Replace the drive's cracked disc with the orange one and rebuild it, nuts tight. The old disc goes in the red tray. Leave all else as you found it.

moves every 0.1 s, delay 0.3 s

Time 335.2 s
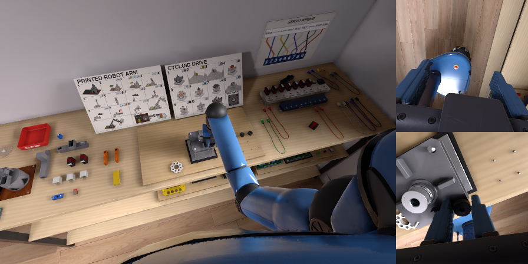C557 R517696362500600500600500503027e541648287 L363689216500600500482500598094e439652231 E485557

R500499500501525500500
R500500500501550500500
R500500500500558500500
R500499500500558500500
R500500500500558500500
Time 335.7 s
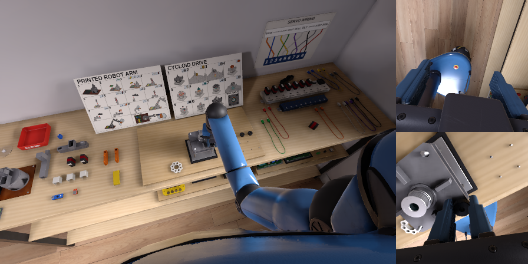C557 R517696362500600500598500478024e541648286 L363689216500600500482500598094e439652231 E485557

R500500500500558500500
R500500500500559500500
R500500501500559500500
R500500501500559500500
R500500501500559500500
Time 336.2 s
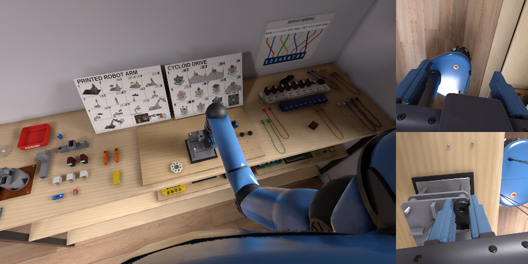C557 R517696362500600500524500403024e541648287 L363689216500600500482500598094e439652231 E485557

R500500501500559500500
R500500501500558500500
R500500501500558500500
R500500501500559500500
R500500501500559500500
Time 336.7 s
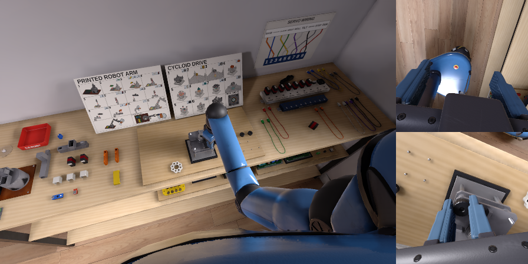C557 R517696362500600500422500437024e541648287 L363689216500600500482500598094e439652231 E485557

R500500501500559500500
R500500501500559500500
R500499501500559500500
R500500501500558500500
R501500501500559500500
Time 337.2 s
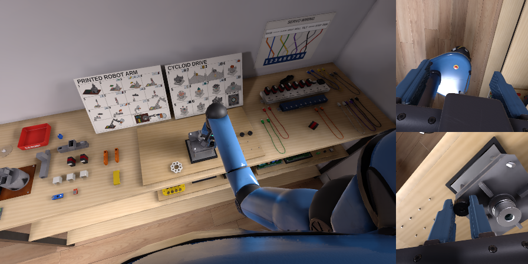C557 R517696362500600500410500543024e541648287 L363689216500600500482500598094e439652231 E485557

R501500501500559500500
R501500501500559500500
R501500501500559500500
R501500501500557500500
R500500501500543500500
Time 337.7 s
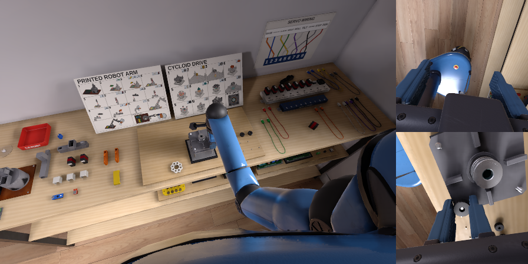C557 R517696362500600500499500600024e541648287 L363689216500600500482500598094e439652231 E485557

R500500501500528500500
R500500500500492500500
R500500500500483500500
hold
hold
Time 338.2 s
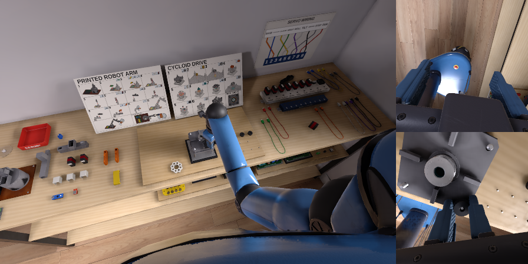C557 R517696362500600500566500575024e541648287 L363689216500600500482500598094e439652231 E485557

hold
R501500500500512500500
R501500500500526500500
R500500500500532500500
R500500500500531500512
R500500500500520500500
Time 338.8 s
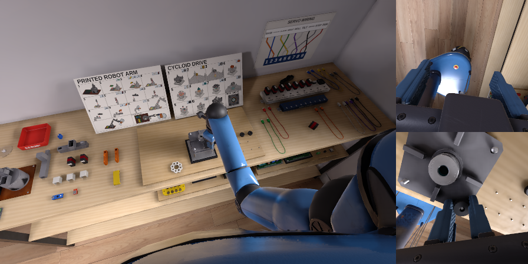C557 R517696362500600500566500575023e541648287 L363689216500600500482500598094e439652231 E485557

hold
hold
hold
hold
R500498500
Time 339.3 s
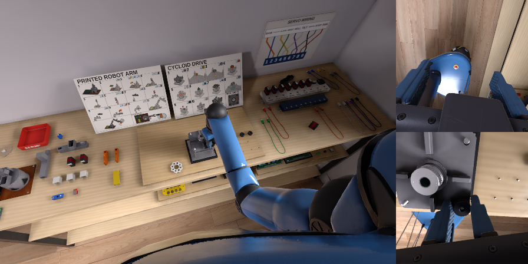C557 R517696362500600500588500548035e541648286 L363689216500600500482500598094e439652231 E485557

R500490500
R502482501500496500500
R508483506500477500500
R514490511500456500500
R518498514500447500500
R519504516500446500500
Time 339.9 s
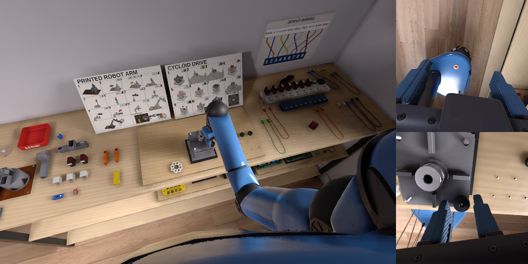C557 R517692362500600500587500550036e541648287 L363689216500600500482500598094e439652231 E485557

R519508515500445500500
R518510514500445500500
R518512513500445500500
R517513513501445500500
R517514513501445500500
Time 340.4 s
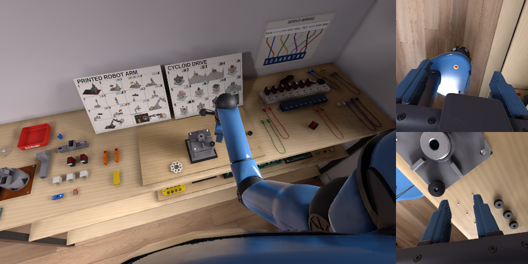C557 R527692370499600500510500600036e542646292 L363689216500600500482500598094e439652231 E485557

R517515513500445500500
R516514513500446500500
R516514513501446500500
R517515513501445500500
R517514513500445500500
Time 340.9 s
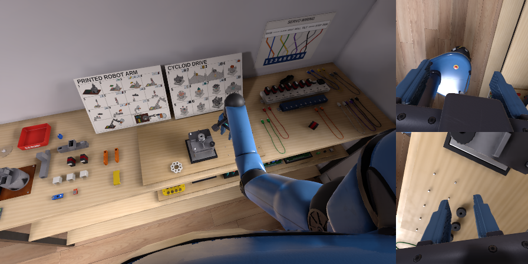C557 R536700377500600499418500558036e545644298 L363689216500600500482500598094e439652231 E485557

R515514512500445500500
R514516511501445500500
R511517508501445500500
R508517505501449500500
R504510503501469500500
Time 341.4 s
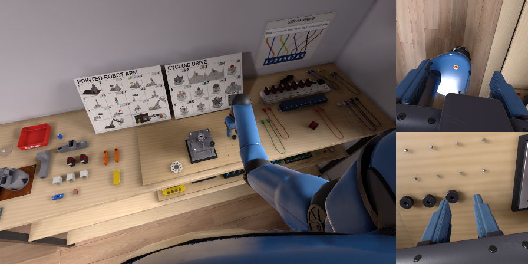C557 R545708384500600499409499459036e548640305 L363689216500600500482500598094e439652231 E485557

R501503501500489499500
hold
hold
R499504498
R499509497
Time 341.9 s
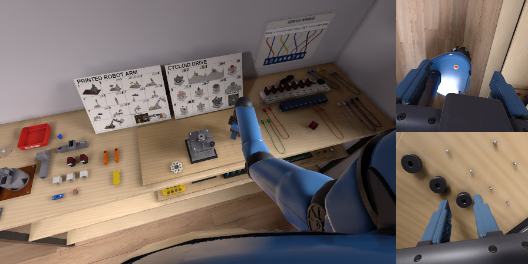C557 R549715387500600500457500410036e549637309 L363689216500600500482500598094e439652231 E485557

R499511498500501501500
R500510500
R500506500
hold
hold
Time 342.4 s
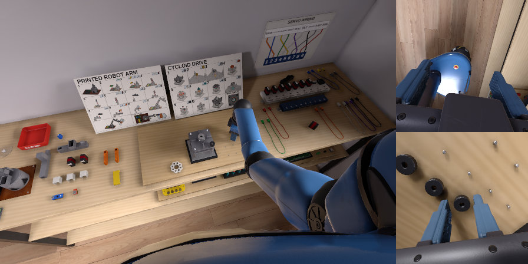C557 R548718386500600500457500410036e549637310 L363689216500600500482500598094e439652231 E485557

R500500500500500499464
hold
R500499500
hold
hold
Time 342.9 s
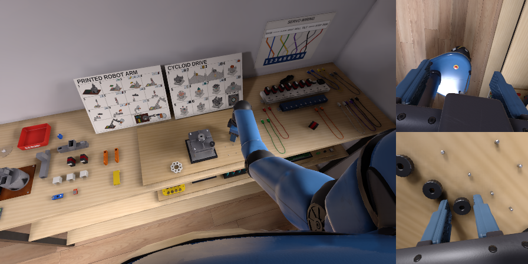C557 R548720386500600500457500410036e549637310 L363689216500600500482500598094e439652231 E485557

hold
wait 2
R500496500
R499490500500497501500
R489478497500482501500
R478468495500467500500
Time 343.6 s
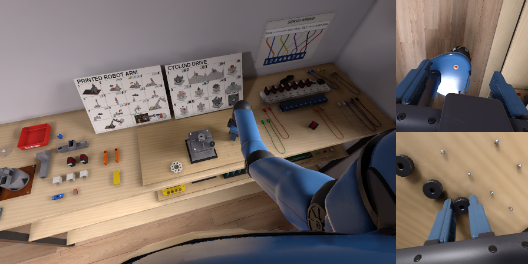C557 R548720386500600500457500410023e549637310 L363689216500600500482500598094e439652231 E485557

R470465493500460499500
R465465492500459500500
R463466492500459500500
R462468492499458500500
R461470492499458500500
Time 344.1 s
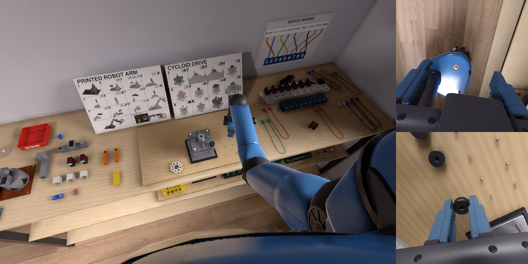C557 R540707385500600500497500400023e546640305 L363689216500600500482500598094e439652231 E485557

R460473492499459500500
R457478491499459500500
R455483490500459501500
R453490490500460501500
R454499490500460500500
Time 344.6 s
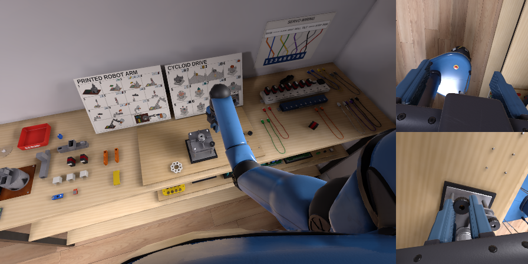C557 R519689380501600500569500428023e538640303 L363689216500600500482500598094e439652231 E485557

R463511492500459500500
R476519495500462501500
R489514498500477501500
hold
R500500500500499500500
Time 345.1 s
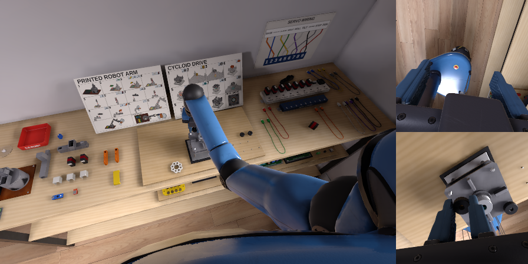C557 R495687375501600500600499498023e529638303 L363689216500600500482500598094e439652231 E485557

hold
hold
R500500500
R500501502
R500502504
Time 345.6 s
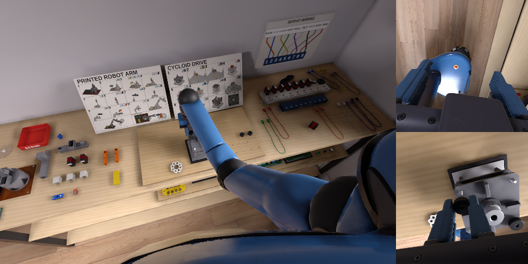C557 R492691374500600500598500519023e527638303 L363689216500600500482500598094e439652231 E485557

R499503505
R499503504
R499503502
R500504500
R500504500
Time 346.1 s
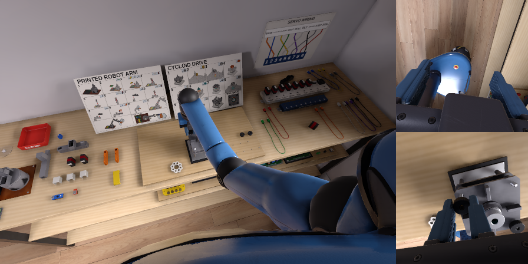C557 R492692376500600500598500519023e527637304 L363689216500600500482500598094e439652231 E485557

R500504500
R500505499
R500505499
R500503499
hold
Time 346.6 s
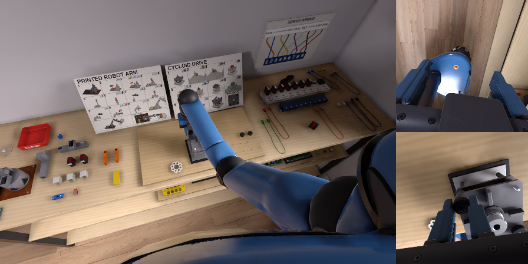C557 R491694377500600500598500519023e527637305 L363689216500600500482500598094e439652231 E485557

hold
R500501499500525500500
R500501499500550501500
R500501499500558501500
R501501499499559500500
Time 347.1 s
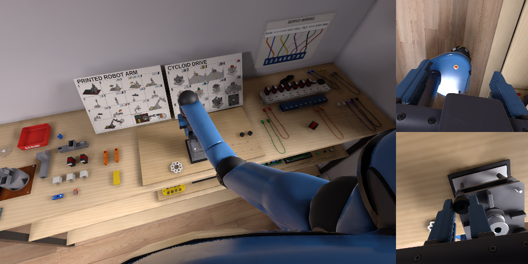C557 R491695377500600500599500514023e527637305 L363689216500600500482500598094e439652231 E485557

R501501499499559501500
R501501499500559501500
R501501499500559500500
R501501499500559500500
R501501499500559500500
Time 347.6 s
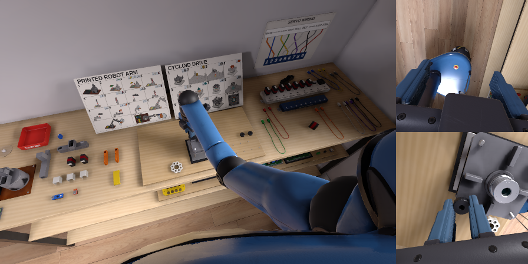C557 R491695377500600500557500418023e527637305 L363689216500600500482500598094e439652231 E485557

R501501498500559500500
R501501498500559500500
R501501498500559500500
R501501498500559500500
R501501498500559500500
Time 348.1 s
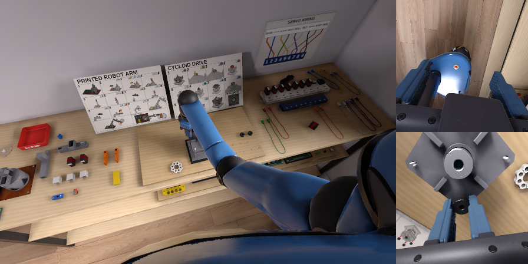C557 R491695377500600500451500413023e527637305 L363689216500600500482500598094e439652230 E485557

R501501498500559501500
R501501498500559501500
R500501498499559500500
R500501498499559501500
R500501498500559501500
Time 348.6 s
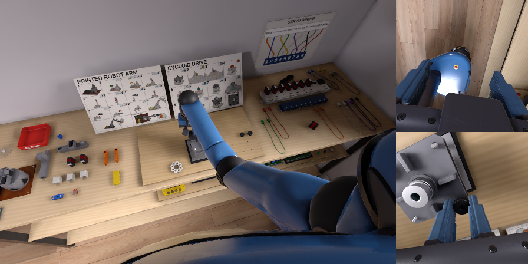C557 R491695377500600501400500506023e527637305 L363689216500600500482500598094e439652231 E485557

R500501498499559501500
R499501498500559501500
R499501499500559500500
R499501499500559500500
R499501499500559501500
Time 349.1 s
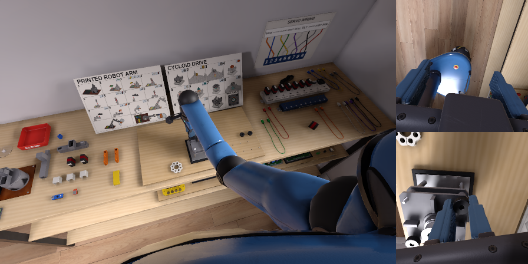C557 R492695377500600500462500593023e527637305 L363689216500600500482500598094e439652231 E485557

R499501500500559501500
R499501500500555500510
R499501500500534500507
hold
R499501501500502500500
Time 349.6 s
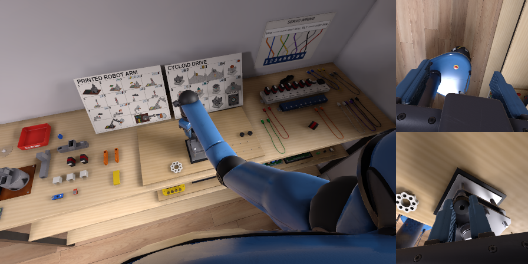C557 R491695377500600500566500575023e527637305 L363689216500600500482500598094e439652231 E485557

hold
hold
hold
hold
hold
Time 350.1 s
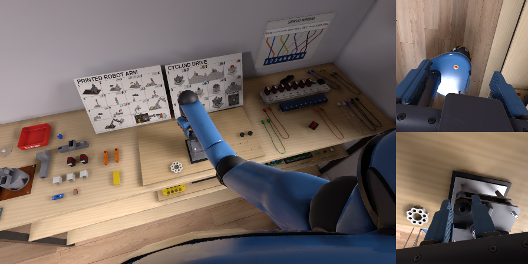C557 R491695377500600500580500560030e527636305 L363689216500600500482500598094e439652231 E485557

R500500500500475500500
R500500500500450500500
R500500499500442500500
R500500499500442500500
R500499500500441500500
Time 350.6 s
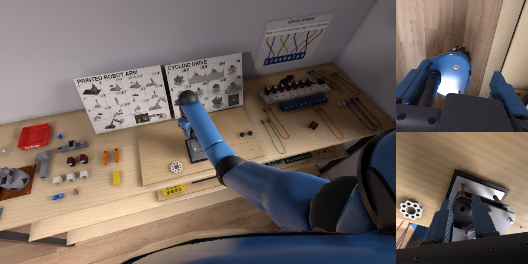C557 R491695377500600500561500579030e526637305 L363689216500600500482500598094e439652231 E485557

R500499500500441500500
R501500500500442500500
R501500500499441500500
R500499500500441500500
R500499500500442500500
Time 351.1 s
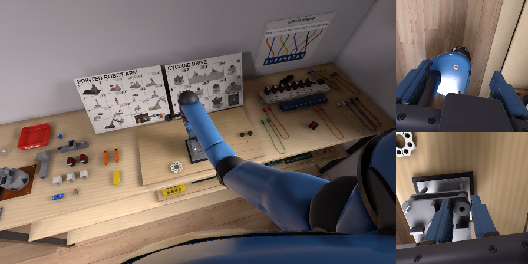C557 R491695377500600500456500590030e527637305 L363689216500600500482500598094e439652231 E485557

R500500500500442500500
R500500500500441500500
R500500500500441500500
R500500500500441500500
R500500500500441500500
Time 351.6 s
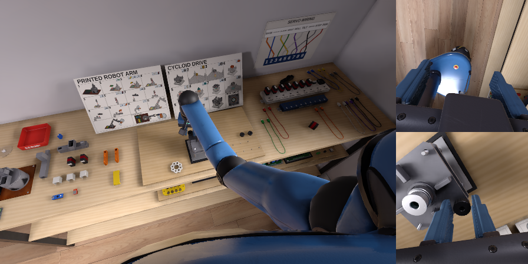C557 R491695377500600500400500500030e527637305 L363689216500600500482500598094e439652231 E485557

R500500500500442500500
R500499500500442500500
R500499500500441500500
R500500500500441500500
R500500499501442500500
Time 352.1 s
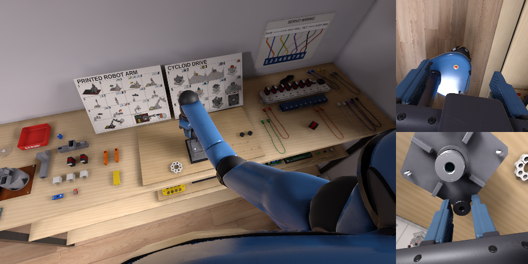C557 R491695377499600500457500410030e527637305 L363689216500600500482500598094e439652231 E485557

R501500499501442500500
R501500500500445500470
R500499501500466500500
R500500500500488500500
hold
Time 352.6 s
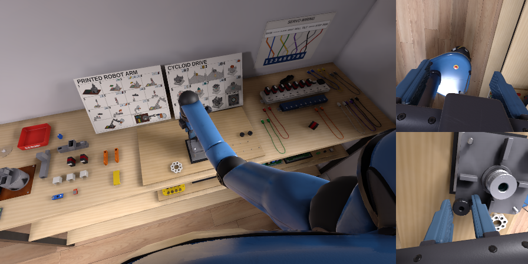C557 R491696377500600500562500422030e527637305 L363689216500600500482500598094e439652231 E485557

hold
hold
R500499500500504500500
R500499500500525500500
R500499500500547500500
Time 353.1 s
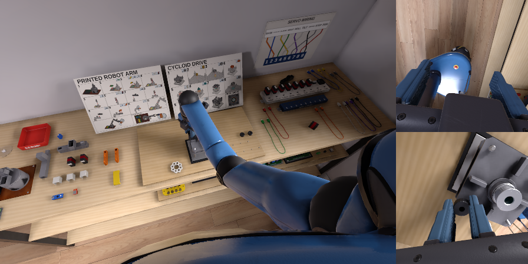C557 R491696377500600500577500436024e527637305 L363689216500600500482500598094e439652231 E485557

R500499500500557500500
R500499500500559500500
R500499500500559500500
R500499500500558500500
R500499500500559500500
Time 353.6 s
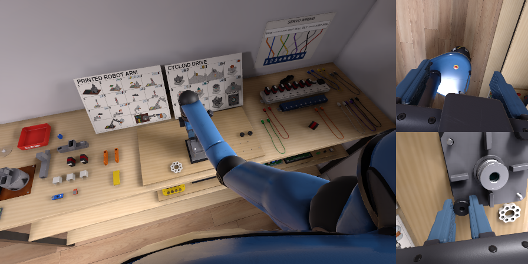C557 R491696377500600500516500401024e527637305 L363689216500600500482500598094e439652231 E485557

R500499500500559500500
R500499500500559500500
R500499500500559500500
R500499500500558500500
R500499500500558500500
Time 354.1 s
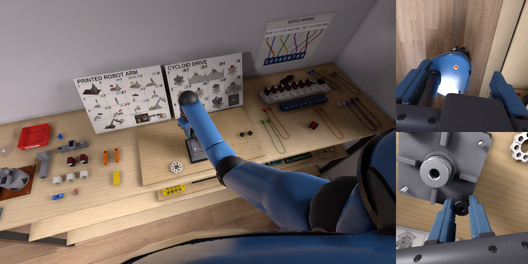C557 R491696377500600500418500443024e527637305 L363689216500600500482500598094e439652231 E485557

R500499500500559500500
R500499500500559500500
R500499500500559500500
R500499500500558500500
R500499500500559500500
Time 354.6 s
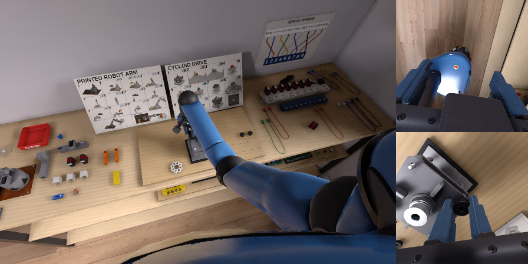C557 R491696377500600500413500549024e527637305 L363689216500600500482500598094e439652231 E485557

R500499500500559500500
R500499500500559500500
R500499500500559500500
R500499500500558500500
R500499500500555500510
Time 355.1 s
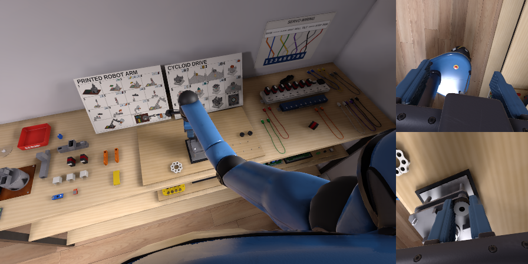C557 R491696377500600500506500600024e526636305 L363689216500600500482500598094e439652231 E485557

R500499500500534500506
R500499500500511500500
hold
R500500499500500500500
hold
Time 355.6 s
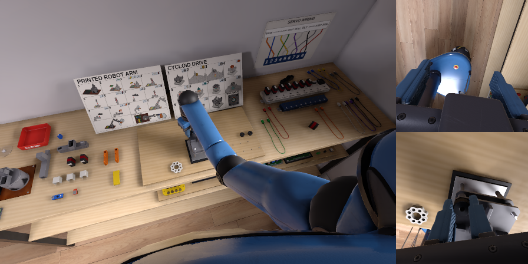C557 R491696377500600500580500561024e527636305 L363689216500600500482500598094e439652231 E485557

hold
hold
R500500500500475500500
R500500500500450500500
R500499500500442500500
R500499500500442500500
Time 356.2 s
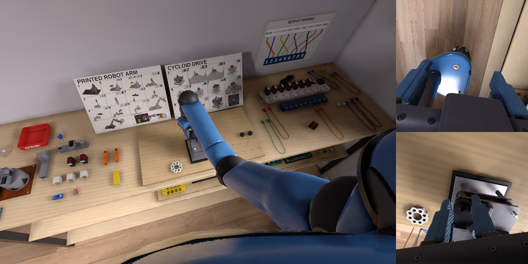C557 R491696377500600500580500560030e527637305 L363689216500600500482500598094e439652231 E485557

R500500500500441500500
R501500500500441500500
R501500500500441500500
R500500500500441500500
R500499500500441500500
